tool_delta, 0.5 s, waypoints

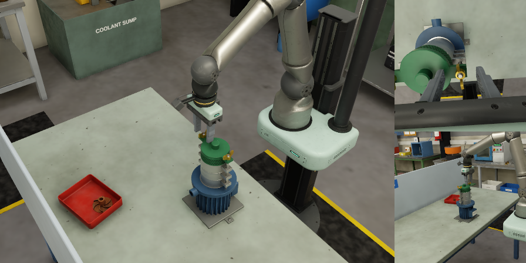R 24 841 943, 0 100 0, -60 0 80, 50. Base. Camera 1117, 0 66 75, 100 -1 0

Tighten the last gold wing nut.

R500500500500500511450 B500500500
